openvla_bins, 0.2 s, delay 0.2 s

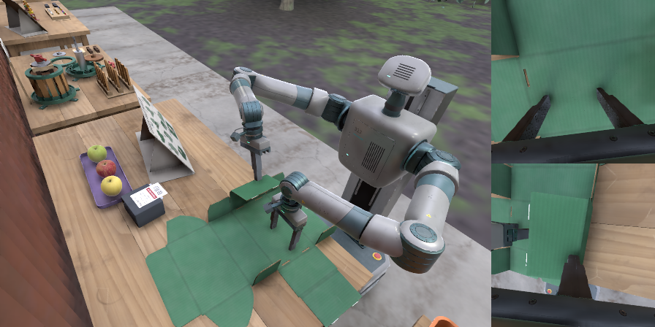R 48 51 1074, 11 89 44, -55 -32 77, 0. L 134 262 1010, -5 75 65, -56 -57 61, 95. Base. Camera 868, 5 -75 -66

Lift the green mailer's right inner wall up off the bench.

154 117 143 142 123 135 0 128 128 128 128 128 128 191 128 128 128
